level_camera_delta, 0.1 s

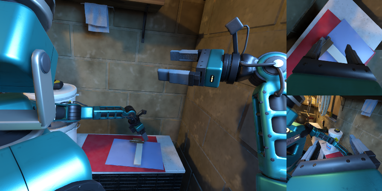R 73 36 386, -89 7 45, 38 -42 82, 94. L 43 532 786, 42 87 26, 56 -2 -83, 74. Camera 621, 3 32 95, 100 -9 0

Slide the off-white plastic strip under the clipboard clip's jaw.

R500500500 L526474469500486501509
